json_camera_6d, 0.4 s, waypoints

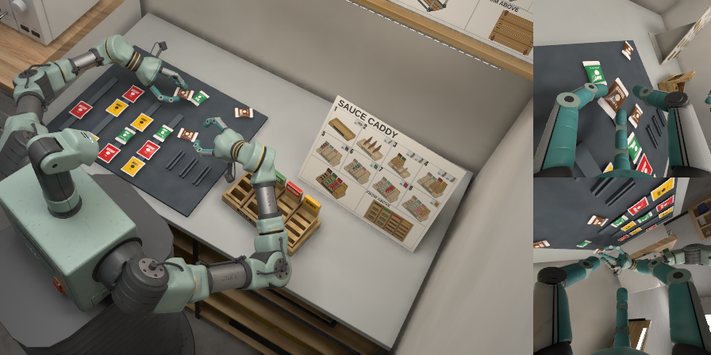R -168 -116 1699, -63 -30 72, -63 -34 -70, 55, tips 0 -43 147, 28 16 147, -28 16 147. L -278 -284 1926, 80 46 39, 54 -26 -80, 41, tips 0 26 147, 25 -17 148, -25 -16 148. Base. Camera 1575, 9 -54 -84
{"right": {"position": [-0.168, -0.116, 1.699], "rotation": [-0.449, 0.893, -0.025, -0.632, -0.338, -0.697], "gripper": 0.055, "thumb": [0.000, -0.043, 0.147], "index": [0.028, 0.016, 0.147], "middle": [-0.028, 0.016, 0.147]}, "left": {"position": [-0.278, -0.284, 1.926], "rotation": [0.269, -0.850, 0.452, 0.537, -0.258, -0.804], "gripper": 0.041, "thumb": [0.000, 0.026, 0.147], "index": [0.025, -0.017, 0.148], "middle": [-0.025, -0.016, 0.148]}, "base": [0.000, 0.000, 0.000]}

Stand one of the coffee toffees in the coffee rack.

{"right": {"position": [-0.171, -0.123, 1.704], "rotation": [-0.455, 0.890, 0.010, -0.625, -0.311, -0.716], "gripper": 0.031, "thumb": [0.000, -0.023, 0.147], "index": [0.019, 0.011, 0.147], "middle": [-0.019, 0.011, 0.147]}, "left": {"position": [-0.245, -0.199, 1.810], "rotation": [0.442, -0.879, 0.178, 0.171, -0.112, -0.979], "gripper": 0.025, "thumb": [0.000, 0.026, 0.146], "index": [0.015, -0.011, 0.145], "middle": [-0.015, -0.011, 0.144]}, "base": [0.000, 0.000, 0.000]}
